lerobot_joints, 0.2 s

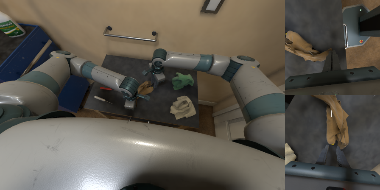R joints 66 19 -93 103 65 -85 -36, 506 -14 812, 0 1 -100, 85 53 0, 32. L joints 59 31 -101 135 52 -92 16, 326 101 806, 0 0 -100, -100 2 0, 2. Torso joints 769. Base. Camera 115 10 1471, 41 6 -91, 15 -99 0
{"right_j1.pos": 65.8, "right_j2.pos": 18.9, "right_j3.pos": -92.5, "right_j4.pos": 103.4, "right_j5.pos": 65.1, "right_j6.pos": -85.1, "right_j7.pos": -36.1, "right_grip.pos": 25, "left_j1.pos": 58.6, "left_j2.pos": 30.6, "left_j3.pos": -100.7, "left_j4.pos": 135.3, "left_j5.pos": 52.0, "left_j6.pos": -91.7, "left_j7.pos": 15.6, "left_grip.pos": 2, "t1.pos": 769.2, "forward.pos": 0.0, "left.pos": 0.0, "turn_left.pos": 0.0}

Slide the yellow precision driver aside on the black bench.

{"right_j1.pos": 65.2, "right_j2.pos": 19.4, "right_j3.pos": -92.9, "right_j4.pos": 102.4, "right_j5.pos": 64.6, "right_j6.pos": -84.2, "right_j7.pos": -37.1, "right_grip.pos": 21, "left_j1.pos": 58.6, "left_j2.pos": 30.6, "left_j3.pos": -100.7, "left_j4.pos": 135.3, "left_j5.pos": 52.0, "left_j6.pos": -91.7, "left_j7.pos": 15.6, "left_grip.pos": 3, "t1.pos": 769.1, "forward.pos": 0.1, "left.pos": 0.0, "turn_left.pos": 0.0}
